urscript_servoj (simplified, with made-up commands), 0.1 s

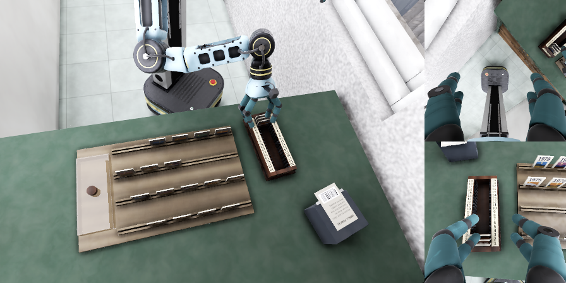R joints 26 41 -23 110 17 -99 155, 538 -353 106, 44 -37 -82, -66 -76 -1, 54, tips 19 -35 131, 19 35 131, -19 35 131, -19 -35 131. L joints 120 6 -99 64 -61 98 -32, 494 -4 336, 0 0 -100, 0 -100 0, 112, tips 19 66 131, 19 -66 131, -19 -66 131, -19 66 131. Torso joints 678. Base. Camera 556 -771 759, -14 38 -92, 84 54 10
right: servoj([0.4454, 0.7217, -0.4067, 1.9200, 0.2961, -1.7330, 2.6982])
right: rq_move(133)
right: set_thumb([0.019, -0.035, 0.131])
right: set_index([0.019, 0.035, 0.131])
right: set_middle([-0.019, 0.035, 0.131])
right: set_ring([-0.019, -0.035, 0.131])
left: servoj([2.0944, 0.1061, -1.7350, 1.1251, -1.0572, 1.7054, -0.5604])
left: rq_move(0)
left: set_thumb([0.019, 0.066, 0.131])
left: set_index([0.019, -0.066, 0.131])
left: set_middle([-0.019, -0.066, 0.131])
left: set_ring([-0.019, 0.066, 0.131])
set_torso([0.678])
set_base([0.000, 0.000, 0.0000])

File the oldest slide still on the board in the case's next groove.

right: servoj([0.2410, 0.8760, -0.2397, 2.0554, 0.3875, -1.7004, 2.7180])
right: rq_move(132)
right: set_thumb([0.019, -0.034, 0.131])
right: set_middle([-0.019, 0.036, 0.132])
left: servoj([2.0949, 0.1058, -1.7351, 1.1241, -1.0574, 1.7060, -0.5610])
set_base([0.000, 0.000, 0.0004])
